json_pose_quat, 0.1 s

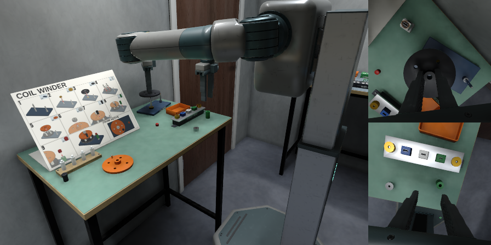R 394 -9 125, 0 0 -100, 1 -100 0, 48. L 702 67 127, -1 0 -100, 77 -64 -1, 23. Base. Camera -195 936 514, 55 -71 -43, -80 -60 -3
{"right": {"position": [0.394, -0.009, 0.125], "rotation": [0.001, -1.000, -0.006, -0.002], "gripper": 0.048}, "left": {"position": [0.702, 0.067, 0.127], "rotation": [0.002, -0.905, -0.426, 0.005], "gripper": 0.023}, "base": [0.000, 0.000, 0.000]}

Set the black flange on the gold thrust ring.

{"left": {"position": [0.720, 0.047, 0.124], "rotation": [0.000, -0.905, -0.426, 0.001], "gripper": 0.000}}
